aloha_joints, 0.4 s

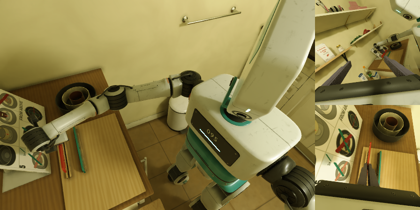R joints 86 22 -73 39 -132 106 107, 625 -400 100, -5 -47 -88, -99 11 -1, 5. L joints 8 58 71 119 -49 90 -33, 287 341 444, 62 -78 -7, -73 -54 -42, 128. Torso joints 379. Base. Camera 474 151 845, -36 -52 -77, -85 53 3
[0.134, 1.013, 1.239, 2.078, -0.850, 1.564, -0.572, 1.00, 1.497, 0.386, -1.271, 0.684, -2.304, 1.847, 1.863, 0.04, 0.379, 0.000, 0.000, 0.000]

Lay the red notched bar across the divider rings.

[0.134, 1.013, 1.240, 2.078, -0.850, 1.565, -0.572, 1.00, 1.481, 0.678, -1.249, 0.966, -2.270, 1.898, 1.821, 0.00, 0.379, 0.000, 0.000, 0.000]
